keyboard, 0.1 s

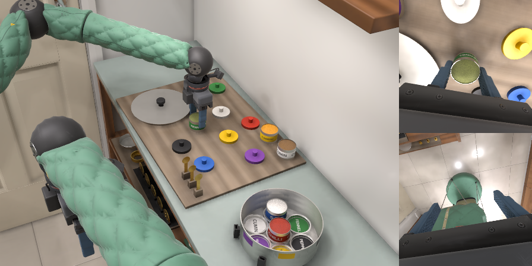R -224 714 588, 0 100 0, 45 0 -89, 110. L 0 929 1203, 0 100 0, 44 0 -90, 53. Base. Camera 975, 0 63 77, 100 -1 0

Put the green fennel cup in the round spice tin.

L> d1 r17 s1 x10
